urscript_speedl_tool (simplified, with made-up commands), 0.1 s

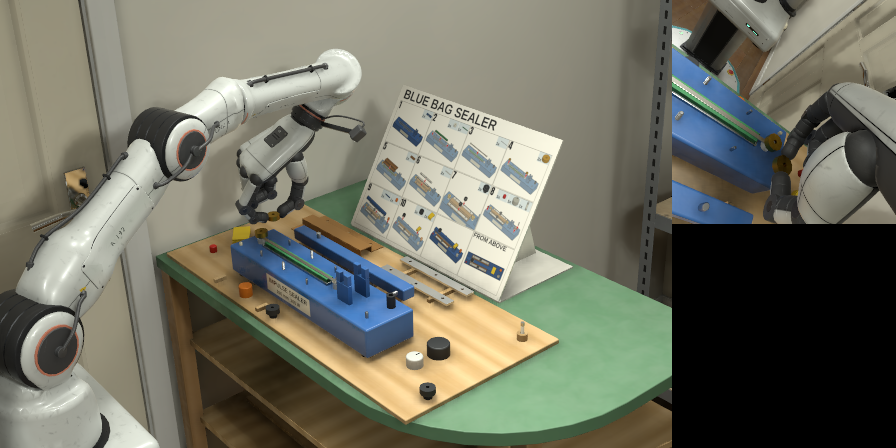R -168 860 1783, -11 98 15, -86 -2 -51, 8, tips 24 46 154, 25 86 156, 9 63 92, -15 60 83, -31 58 75. Base. Camera 960, -2 44 90, 100 5 0

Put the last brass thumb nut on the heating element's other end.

speedl(in_tool([0.237, 0.008, -0.045, -0.02, -0.02, -0.13]), a=5)
rq_move(255)
set_thumb([0.000, 0.000, 0.000])
set_index([0.000, 0.000, 0.000])
set_middle([0.000, 0.000, 0.000])
set_ring([0.000, 0.000, 0.000])
set_little([0.000, 0.000, 0.000])
set_base([0.000, 0.000, 0.00])
